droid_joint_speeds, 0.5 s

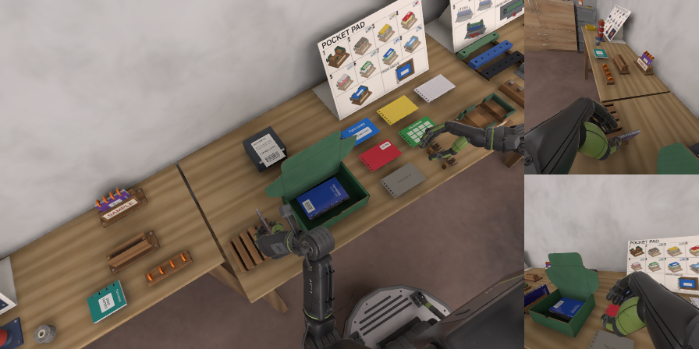R joints 2 78 -8 124 87 -23 39, 446 -223 202, 18 74 -65, 97 0 26, 25, tips 15 27 125, 21 67 125, 4 67 125, -12 68 122, -28 69 109. L joints 24 17 -15 121 -14 -110 112, 517 275 144, 69 -17 -71, -3 -98 20, 15, tips 15 -32 124, 21 -61 125, 4 -61 125, -13 -62 122, -27 -64 109. Torso joints 420. Base. Camera 187 324 1070, 46 -12 -88, -49 -86 -15

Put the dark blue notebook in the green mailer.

[0.00, 0.00, 0.00, 0.00, 0.00, 0.00, 0.00, 0.74, 0.000, 0.000, 0.000, 0.000, 0.000, 0.000, 0.000, 0.000, 0.000, 0.000, 0.000, 0.000, 0.000, 0.000, 0.000, 0.02, -0.03, 0.00, -0.14, 0.03, -0.03, -0.04, 0.85, 0.000, 0.000, 0.000, 0.000, 0.000, 0.000, 0.000, 0.000, 0.000, 0.000, 0.000, 0.000, 0.000, 0.000, 0.000, 0.000, 0.000, 0.000, 0.000]
